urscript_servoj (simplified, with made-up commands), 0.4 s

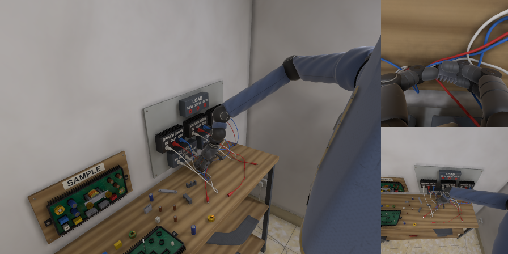R joints 81 52 -112 105 -48 -31 49, 779 -336 14, 39 -3 -92, 6 100 0, 16, tips 0 -22 157, 15 4 158, -15 30 161. Torso joints 830. Base. Camera 113 538 750, 60 -70 -40, -77 -63 -6
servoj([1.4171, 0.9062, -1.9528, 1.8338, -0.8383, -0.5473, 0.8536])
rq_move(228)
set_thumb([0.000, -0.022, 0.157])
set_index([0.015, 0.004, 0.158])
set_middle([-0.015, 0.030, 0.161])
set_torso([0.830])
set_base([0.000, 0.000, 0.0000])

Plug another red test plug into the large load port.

servoj([1.4160, 0.9103, -1.9529, 1.8222, -0.8371, -0.5428, 0.8389])
rq_move(253)
set_thumb([0.000, -0.018, 0.156])
set_middle([-0.015, 0.022, 0.159])
set_base([0.000, 0.000, -0.0004])
